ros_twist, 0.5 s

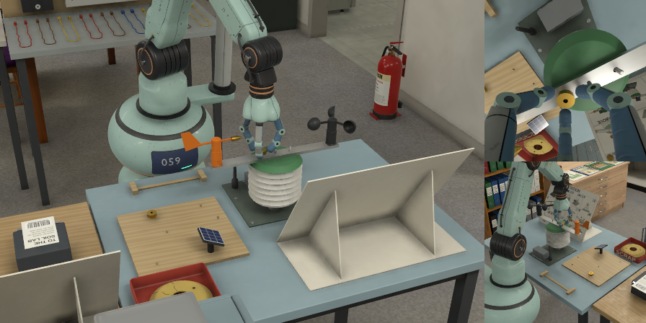R 409 129 191, 1 0 -100, 86 50 1, 34, tips 0 -25 146, 22 12 147, -21 12 146. Base. Camera 1753 -447 979, -81 32 -49, 37 93 0

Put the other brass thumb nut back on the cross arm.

twist: {linear: {x: -0.018, y: -0.001, z: 0.078}, angular: {x: 0.00, y: 0.00, z: 0.21}}
gripper: {position: 0.035}
thumb: {thumb_x: 0.000, thumb_y: 0.000, thumb_z: 0.000}
index: {index_x: 0.000, index_y: 0.000, index_z: 0.000}
middle: {middle_x: 0.000, middle_y: 0.000, middle_z: 0.000}
cmd_vel: {linear: {x: 0.000, y: 0.000}, angular: {z: 0.000}}
